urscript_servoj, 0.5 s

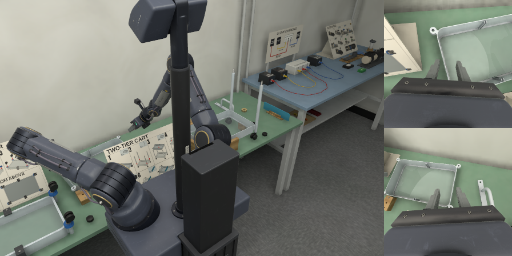R joints -5 53 -12 95 127 12 30, 637 -147 910, 63 28 -73, 36 -93 -5, 40. L joints 25 69 20 74 109 -15 25, 671 235 805, 52 -17 -84, -24 -97 5, 40. Torso joints 585. Base. Camera -630 420 1791, 67 -51 -55, -61 -80 -1
servoj([-0.0802, 0.9221, -0.2055, 1.6620, 2.2085, 0.2092, 0.5213]) # right
rq_move(161) # right
servoj([0.4337, 1.1981, 0.3501, 1.2970, 1.9105, -0.2577, 0.4295]) # left
rq_move(161) # left
set_torso([0.585])
set_base([0.000, 0.000, 0.0000])

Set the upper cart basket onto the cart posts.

servoj([-0.0228, 1.2441, -0.0780, 1.2409, 2.2409, -0.1546, 0.6042]) # right
servoj([0.1467, 1.2515, -0.0258, 1.2399, 1.9029, -0.2476, 0.9853]) # left
set_base([0.000, 0.000, -0.0001])
